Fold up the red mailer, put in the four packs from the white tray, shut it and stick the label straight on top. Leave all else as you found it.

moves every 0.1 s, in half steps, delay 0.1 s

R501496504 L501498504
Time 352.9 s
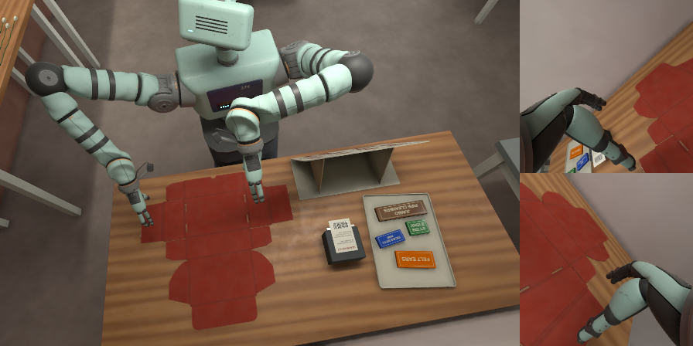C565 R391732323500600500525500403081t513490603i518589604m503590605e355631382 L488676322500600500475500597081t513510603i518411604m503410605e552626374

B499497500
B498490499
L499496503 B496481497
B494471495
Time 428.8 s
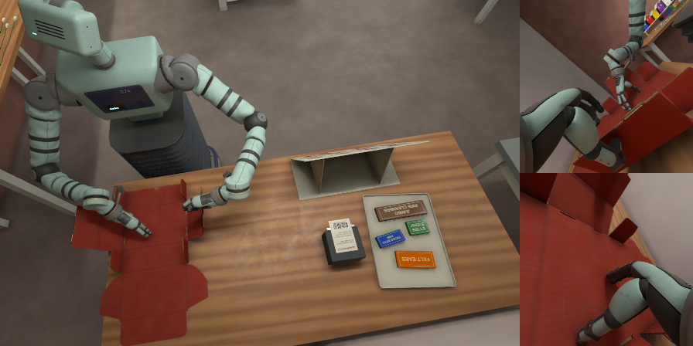C565 R372761316501600498580499440081t513490603i518589604m503589605e287727361 L431732323456589486585546525032t513491591i513431592m505463562e487715401

L407488483
L409504485501500502500
L414514487
L423524489
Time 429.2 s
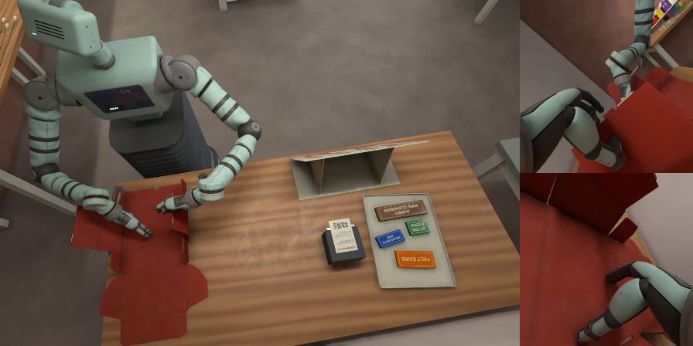C565 R372761316501600498580499440081t513490603i518589604m504589605e287727361 L410728320456589487585546525032t513491591i513431592m505463563e481717392

Rm499507500 L444522490499500503500
L475510495t500500501
hold
L502500499
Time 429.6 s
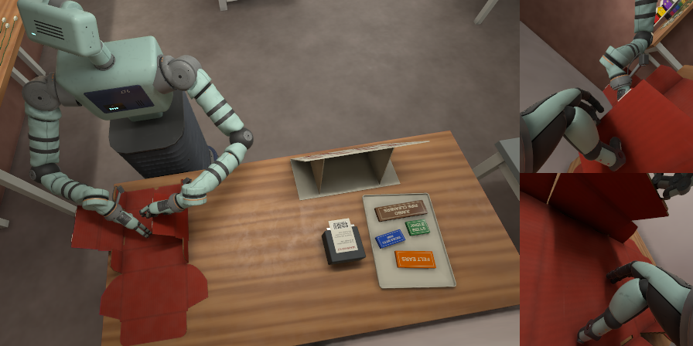C565 R372761316501600499580498440081t513490603i518589604m504590605e287727361 L398732318455588487585547525032t513491591i513431592m505463562e474720388

hold
hold
hold
L502502499
Lt499500500
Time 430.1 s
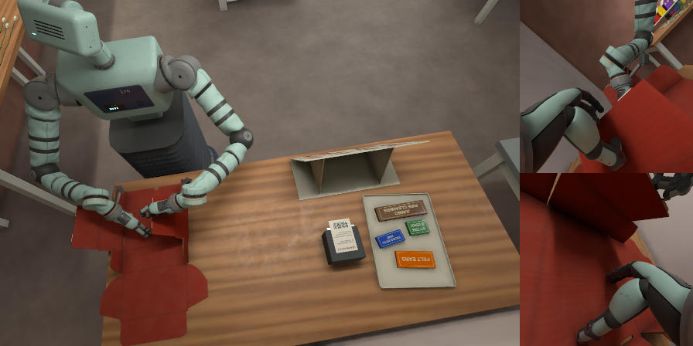C565 R372761316501600499580498440081t513490603i518589604m504590605e287727361 L398733318455588487585547524032t513491592i513431592m505463562e474720388

hold
Lt499500499
hold
Lt500501499
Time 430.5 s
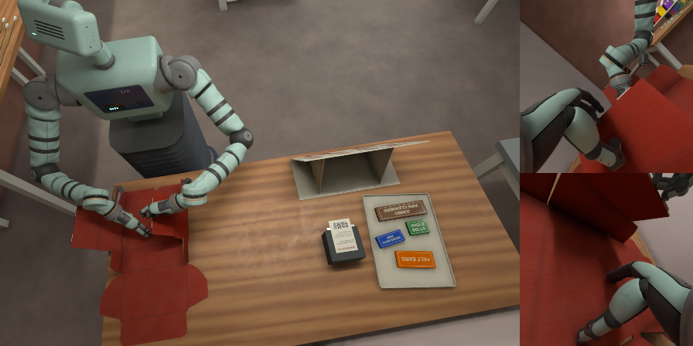C565 R372761316501600499580498440081t513490603i518589604m504590605e287727361 L398733318455588487585547525031t512491591i513431592m505463562e474721388

Lt501501500
L506494498
L515482502501500496500
L528468504503498489500
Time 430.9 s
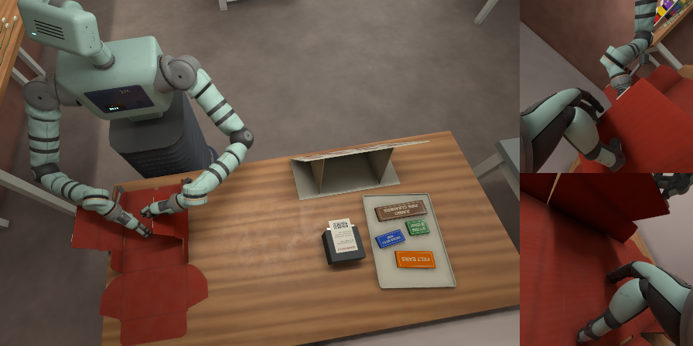C565 R372761316501600499580498440081t513490603i518589604m504590605e287727361 L399732318455588487585547525032t513492591i513431592m505463562e474720388

L550452505508496479500
L561448506510494472500
L554458506512492471500t500499500
R497510499 L541474504511494476500
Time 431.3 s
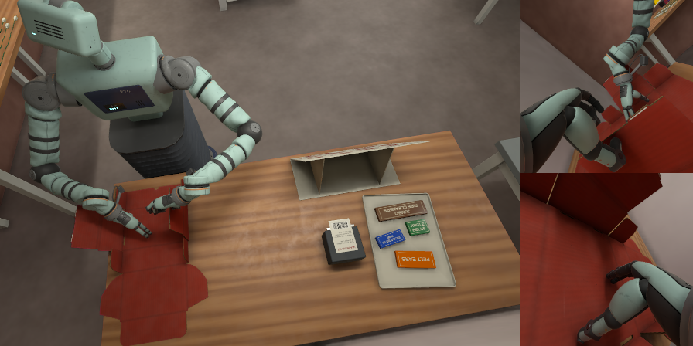C565 R372761316501600499580499440081t513490603i518589604m504590605e287727361 L410723320472595490591530530032t513492591i513431592m505463562e483708386

R491498499 L527484500507496481500
R485474498m498506500 L515492500503498489500
R478440496 L504494501
R472420498m500495500
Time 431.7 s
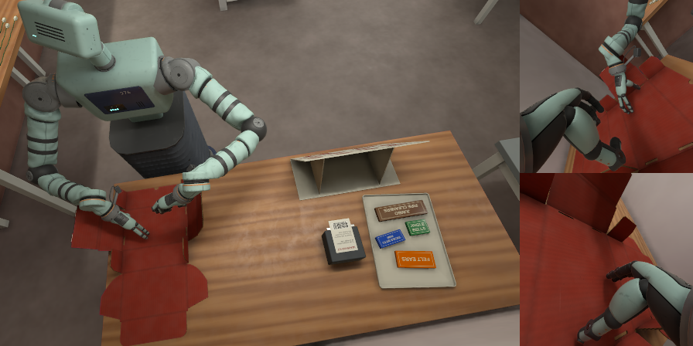C565 R370758315499600501580501440081t513490603i518589604m502597605e286726360 L416720319484598494592518534031t513491591i513431592m505463562e487699385

R473424502m501493500 L498496507500500500500
R477440501
R485460498
R491480499
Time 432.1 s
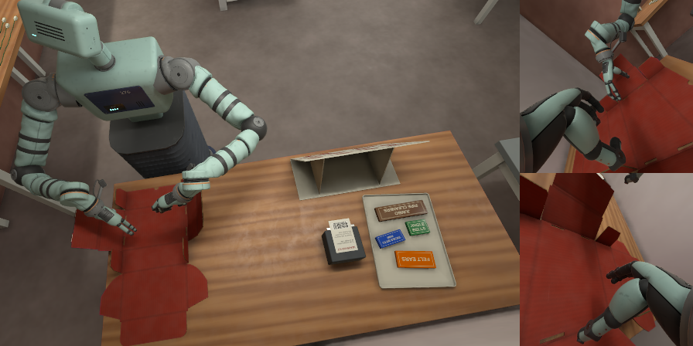C565 R364743315498600501580502440081t513490603i518589604m503590605e280717355 L416720320484598494592518534031t513491591i513431592m505463562e487699385

R498490501e504502499
hold
hold
hold
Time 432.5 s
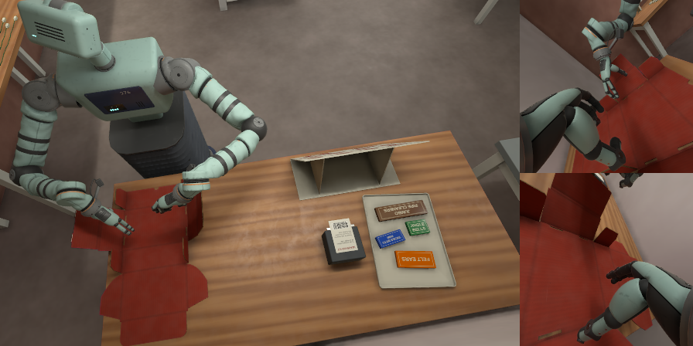C565 R364741314498600501580502440081t513490603i518589604m503590605e280717355 L416720320484598494592518534031t513491591i513431592m505463562e487699385

hold
hold
R496500501 L497496503
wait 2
L499498503
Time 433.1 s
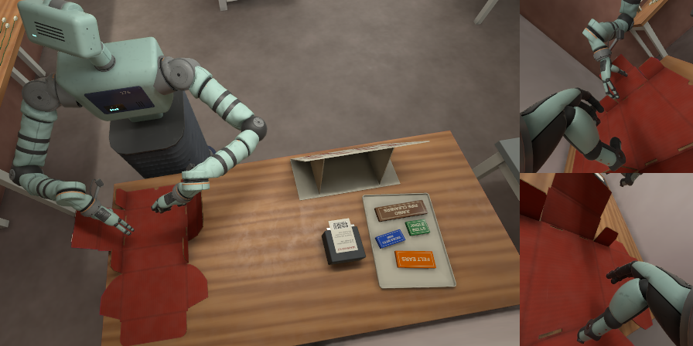C565 R363742314498600501580502440081t513490603i518589604m503590605e280717355 L415720320484598494592518534031t513491591i513431592m505463562e487699385

Li500499500
Lt501502503i500497504m500500504
Lt502507510i501490511m499497519
Lt500513512i503485511m499478536
Lt500516508i504488507m499458536
Lt501512503i504494503m500451522
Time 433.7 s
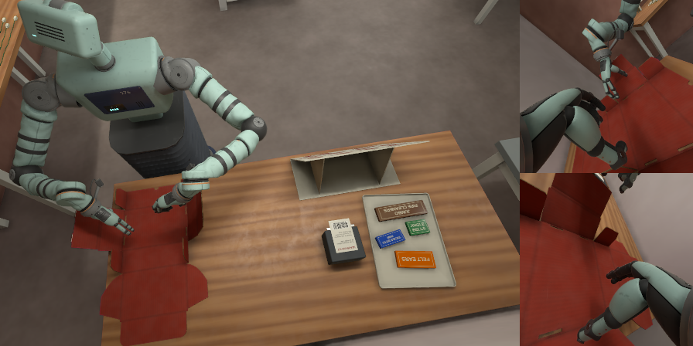C565 R363742314498600501580502440081t513490603i518589604m503590605e280717355 L415720320484598494592518534046t514498600i513419602m504460583e487699385

Lt500506500i502499501
Lt499502500i501498500m500484500
Lt498501499
Lt499501500
